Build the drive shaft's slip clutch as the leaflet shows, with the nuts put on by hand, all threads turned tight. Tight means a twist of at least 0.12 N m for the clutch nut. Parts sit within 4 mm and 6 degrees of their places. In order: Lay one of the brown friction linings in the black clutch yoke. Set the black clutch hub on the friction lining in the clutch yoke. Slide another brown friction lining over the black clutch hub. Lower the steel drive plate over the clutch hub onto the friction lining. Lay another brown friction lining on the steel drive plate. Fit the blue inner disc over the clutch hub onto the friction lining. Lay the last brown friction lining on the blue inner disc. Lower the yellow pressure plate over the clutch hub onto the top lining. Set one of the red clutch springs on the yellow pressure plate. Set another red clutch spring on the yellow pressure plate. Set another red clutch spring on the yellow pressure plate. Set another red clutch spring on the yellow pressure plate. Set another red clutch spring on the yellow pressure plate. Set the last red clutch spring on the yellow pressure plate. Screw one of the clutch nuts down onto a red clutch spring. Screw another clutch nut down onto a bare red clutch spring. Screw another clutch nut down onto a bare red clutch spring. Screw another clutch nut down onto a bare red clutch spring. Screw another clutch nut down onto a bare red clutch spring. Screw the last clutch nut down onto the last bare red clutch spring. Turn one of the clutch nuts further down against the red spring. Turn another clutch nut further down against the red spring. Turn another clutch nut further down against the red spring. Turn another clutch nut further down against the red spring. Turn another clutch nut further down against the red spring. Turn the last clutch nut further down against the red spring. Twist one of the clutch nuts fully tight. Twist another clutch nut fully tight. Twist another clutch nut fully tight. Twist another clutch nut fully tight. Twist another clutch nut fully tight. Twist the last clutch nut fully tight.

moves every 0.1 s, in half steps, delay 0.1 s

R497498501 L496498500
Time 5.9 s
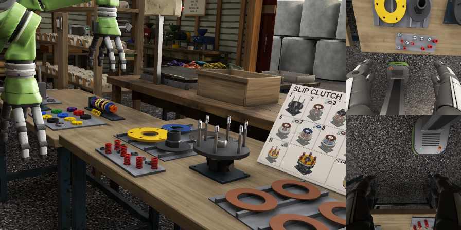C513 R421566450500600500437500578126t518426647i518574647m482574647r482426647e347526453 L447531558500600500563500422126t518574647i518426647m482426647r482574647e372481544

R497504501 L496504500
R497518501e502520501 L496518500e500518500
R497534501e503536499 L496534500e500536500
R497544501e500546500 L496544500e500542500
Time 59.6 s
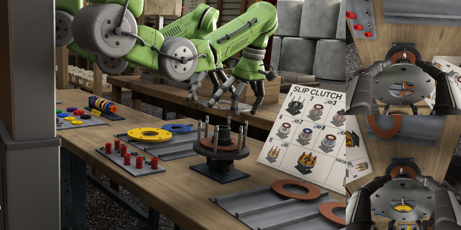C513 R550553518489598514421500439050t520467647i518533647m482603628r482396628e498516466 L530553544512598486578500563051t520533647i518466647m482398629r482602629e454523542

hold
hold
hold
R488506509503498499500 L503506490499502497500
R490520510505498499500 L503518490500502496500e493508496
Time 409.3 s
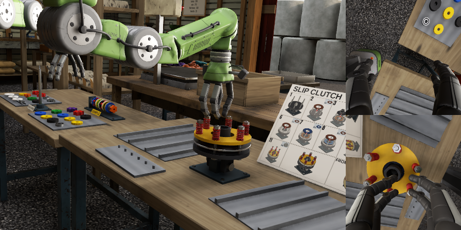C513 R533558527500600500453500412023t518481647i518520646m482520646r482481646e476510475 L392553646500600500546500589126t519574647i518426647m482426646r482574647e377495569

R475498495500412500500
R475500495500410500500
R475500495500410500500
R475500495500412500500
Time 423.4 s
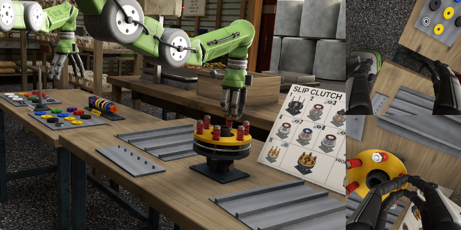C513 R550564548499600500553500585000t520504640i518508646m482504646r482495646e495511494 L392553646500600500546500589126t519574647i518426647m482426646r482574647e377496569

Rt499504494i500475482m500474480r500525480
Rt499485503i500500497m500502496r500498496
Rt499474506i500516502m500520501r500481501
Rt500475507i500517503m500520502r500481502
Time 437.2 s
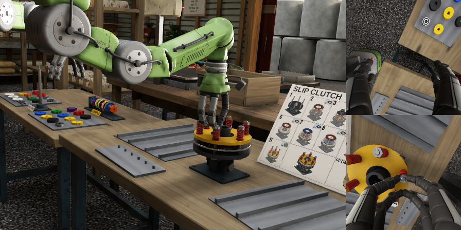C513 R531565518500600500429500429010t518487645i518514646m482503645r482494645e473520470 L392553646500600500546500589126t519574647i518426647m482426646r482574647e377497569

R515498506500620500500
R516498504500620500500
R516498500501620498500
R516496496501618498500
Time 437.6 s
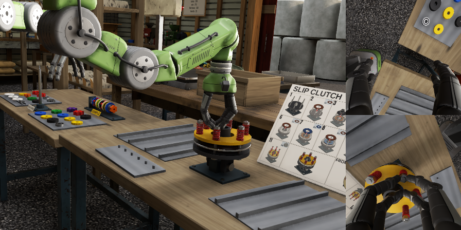C513 R535565519500600500401500511010t518487645i518514646m482503645r482494645e477523472 L392553646500600500546500589126t519574647i518426647m482426646r482574647e377497569

R516496493500618500500
R513498489500618500500
R511498485501620498500e508508498
R507496483501620498500e503502495
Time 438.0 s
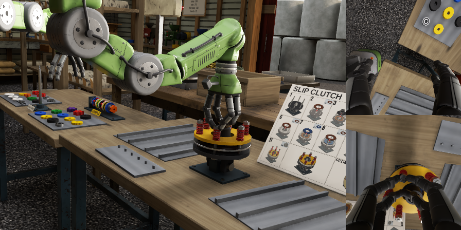C513 R538565517500600500446500584010t518487645i518514646m482503645r482494645e479526473 L392553646500600500546500589126t519574647i518426647m482426646r482574647e377497569

R504498481500618500500e503500495
R501498482500618500500e501500494
R496498482500618500500
R496498484500602500500
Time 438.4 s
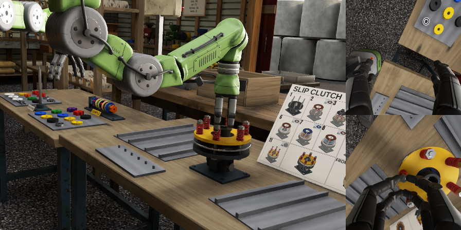C513 R538565513500600500531500595010t518487645i518514645m482503645r482494645e479527471 L392553646500600500546500589126t519574647i518426647m482426646r482574647e377496569

R496498491500572500500
R497498494500548500500
R497498494500540500500
R499498495500532500500
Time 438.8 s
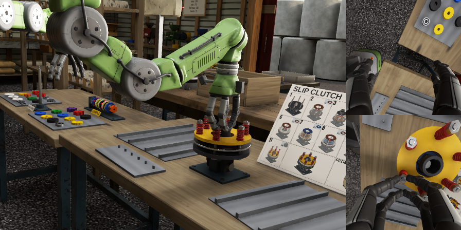C513 R537565512500600500568500573010t518487646i518513645m482503645r482494645e478529470 L392553646500600500546500589126t519574647i518426647m482426646r482574647e377496569

Re490474497
Rt501531481i499458470e490470497
R501498498i499458470
Ri499458470
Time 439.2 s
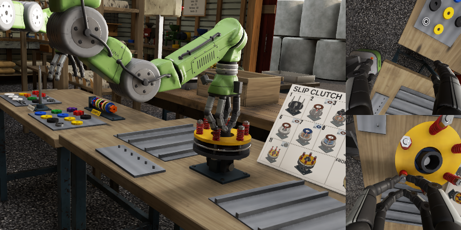C513 R537565512500600500573500568010t518487646i518513645m482503645r482494645e478529470 L392553646500600500546500589126t519574647i518426647m482426646r482574647e377496569

Ri498458470
Ri498458470
Ri498458470
Ri498458470
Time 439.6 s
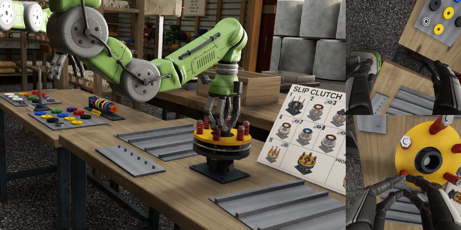C513 R537565512500600500573500568010t518487646i518513645m482503645r482494645e478529470 L392553646500600500546500589126t519574647i518426647m482426646r482574647e377496569

Ri498458470
Ri498458470
Rt500524487i498466480m500467477r500533478
Rt500509496i500487495m500488494r500512494
R502498497500498500500t500499500i500500501m500502500r500498500
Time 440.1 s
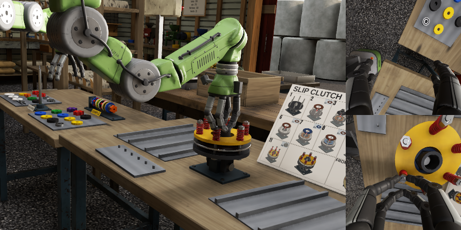C513 R537565512500600500573500568011t518486646i518513645m482504645r482494645e478529470 L392553646500600500546500589126t519574647i518426647m482426646r482574647e377496569

R502498497500496500500t500499500i500501500m500503500r500497500
R499498497500494500500t500499500i500502500m500503500r500497500
R499498497500494500500t500499499i500502499m500503499r500497499e499490502 Le501500503
R499496497500492500500t500496500i500505500m500507500r500493500
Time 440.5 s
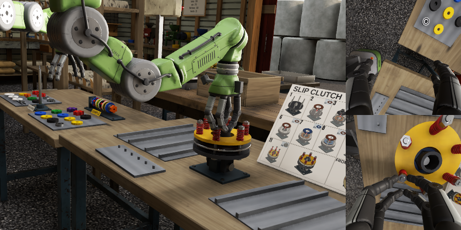C513 R538565512500600500571500571016t518483646i518515646m482507646r482491645e478528470 L392553646500600500546500589126t519574647i518426647m482426646r482574647e377497569

R499492497t500494500i500506500m500513501r500490501
R498488499500494500500i500504500
R499472502500488500500t500499501i500501501r500494501
R498460503500476500500t500502500
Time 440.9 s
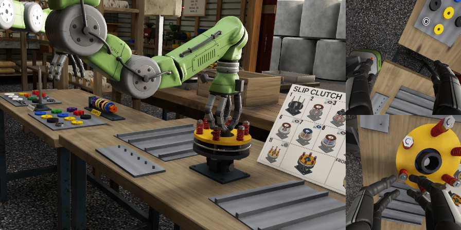C513 R538563512500600500567500574026t518478646i518520646m482518646r482482646e478525470 L392553646500600500546500589126t519574647i518426647m482426646r482574647e377497569

R496470507500450500500
R493488512500426500500
R494498515500416500500t500501500
R495500518500414500500
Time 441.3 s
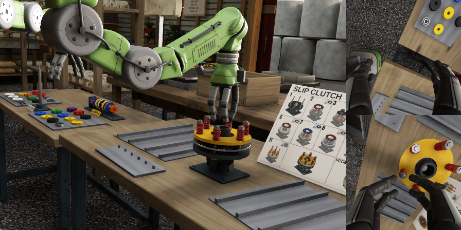C513 R537558514500600500531500595024t518480646i518520647m482520647r482480646e478521471 L392553646500600500546500589126t519574647i518426647m482426646r482574647e377497569

R495498518500414500500
R494498515500414500500
R494498515500414500500
R494498515500414500500
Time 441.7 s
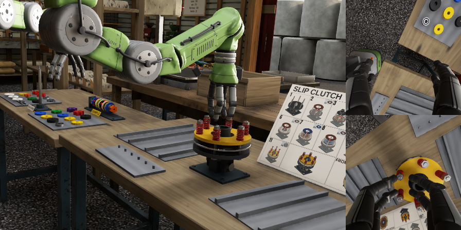C513 R536558519500600500467500594023t518480646i518520647m482520647r482480646e478518473 L392553646500600500546500589126t519574647i518426647m482426646r482574647e377497569

R494498515500414500500
R491500516500414500500
R493498517500414500500
R494498515500416500500
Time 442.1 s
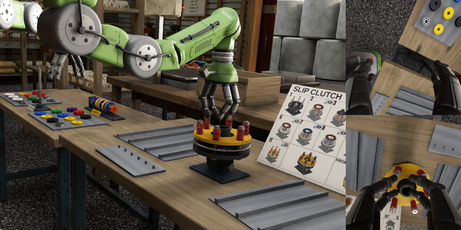C513 R534558522500600499416501555023t518480646i518520647m482520647r482480646e478515474 L392553646500600500546500589126t519574647i518426647m482426646r482574647e377497569

R494498515502416501500
R494500515502414501500
R494498515500414500500
R494498515500414500500
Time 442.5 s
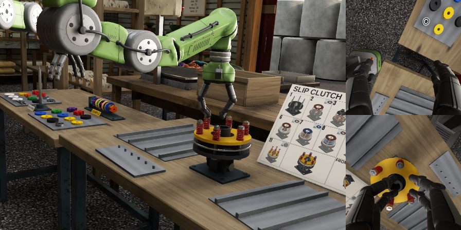C513 R533558526500600500400500494023t518480646i518520647m482520647r482480646e477512476 L392553646500600500546500589126t519574647i518426647m482426646r482574647e377497569

R494498515500414500500
R494500515500414500500
R493498517503414499500
R494498515502416501500
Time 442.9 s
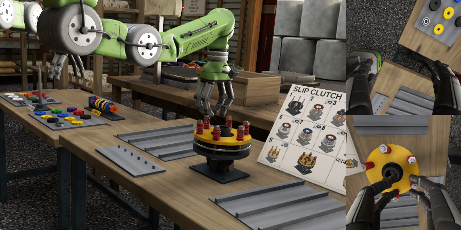C513 R532558530500600499424499435023t518480646i518520647m482520647r482480646e477509477 L392553646500600500546500589126t519574647i518426647m482426646r482574647e377497569

R494498515500416500500
R494498515500414500500
R494498515500414500500
R494500515500414500500
